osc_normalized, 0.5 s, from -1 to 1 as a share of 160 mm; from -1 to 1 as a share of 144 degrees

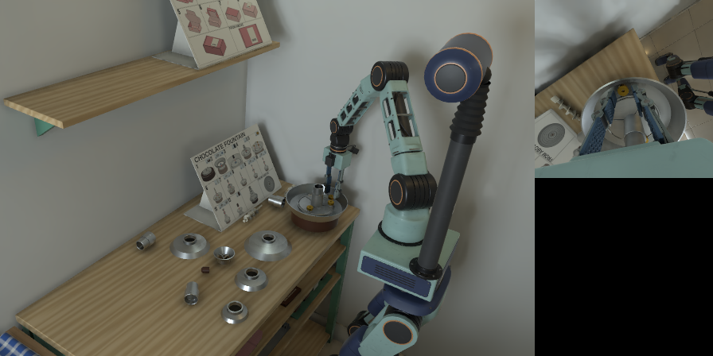R 396 -312 887, 0 -1 -100, -96 28 0, 36. Base. Camera -223 1291 1897, 43 -75 -50, -85 -53 6

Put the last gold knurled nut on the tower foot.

[-0.001, -0.001, -0.062, 0.000, 0.000, 0.000, 0.48, 0.000, 0.000, 0.000]
